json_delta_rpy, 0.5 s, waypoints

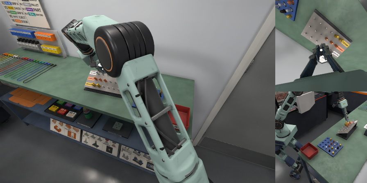R 668 229 169, 43 -21 -88, -36 85 -38, 12. Base. Camera 3 123 562, 74 -11 -66, -15 -99 0

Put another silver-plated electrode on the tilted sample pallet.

{"arm": {"position": {"x": 32.3, "y": 36.6, "z": -11.7}, "rotation": {"roll": -0.9, "pitch": -2.4, "yaw": 1.0}, "grip": 0.00}, "base": {"forward": 0.0, "left": -0.2, "turn_left": 0.0}}
